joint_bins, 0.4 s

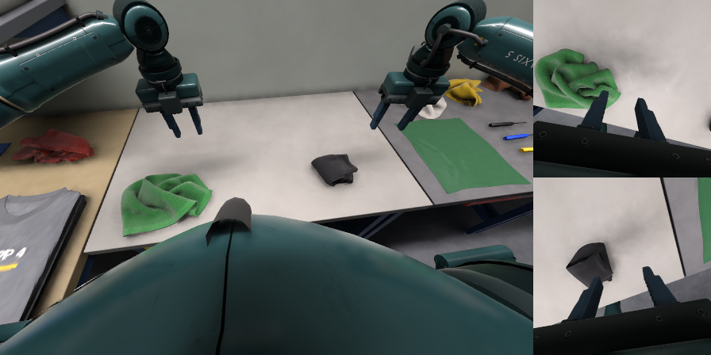R joints 87 69 -81 100 -90 96 -138, 447 -374 974, 1 0 -100, -19 -98 0, 60. L joints 86 32 -78 94 87 -100 66, 484 130 983, 0 0 -100, 8 -100 0, 41. Torso joints 379. Base. Head -8 55. Camera 101 -9 1296, 57 -8 -82, -14 -99 0

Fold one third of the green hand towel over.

128 128 128 128 128 128 128 140 128 128 128 128 128 128 128 95 128 133 164 128 128 128
